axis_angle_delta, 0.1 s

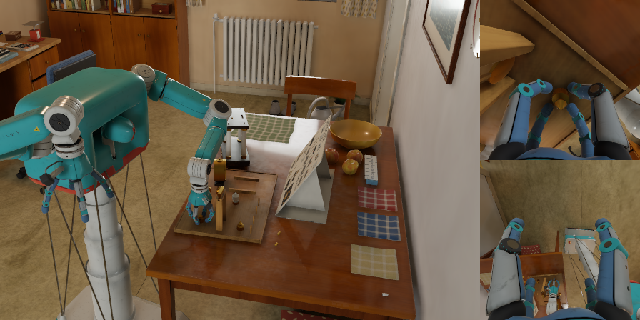R 360 -483 1209, -1 0 -100, -76 65 1, 126, tips 0 -73 123, 72 0 123, 0 72 123, -72 0 123. L 364 112 777, -1 1 -100, 4 -100 -1, 36, tips 0 25 123, 25 0 123, 0 -25 123, -25 0 123. Base. Camera 1064 -1227 1847, -33 81 -48, 92 39 2

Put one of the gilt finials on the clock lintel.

left position: 0.0 0.0 -0.2; rotation: -0.41 -0.85 0.32 0.1; gripper: 3.7; thumb: 0.0 0.0 0.0; index: 0.0 0.0 0.0; middle: 0.0 0.0 0.0; ring: 0.0 0.0 0.0
